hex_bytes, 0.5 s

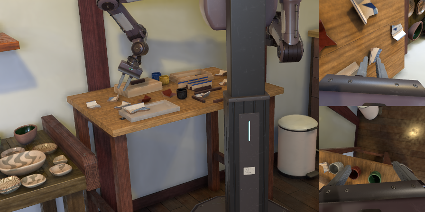R 539 521 2245, -1 97 25, 68 20 -71, 110. L -217 587 2074, -49 87 -2, -87 -49 -6, 19. Base. Camera 653, -2 32 95, 100 6 0

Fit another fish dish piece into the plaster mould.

8008008008008008000008037E18457D77D9872D2B800800800
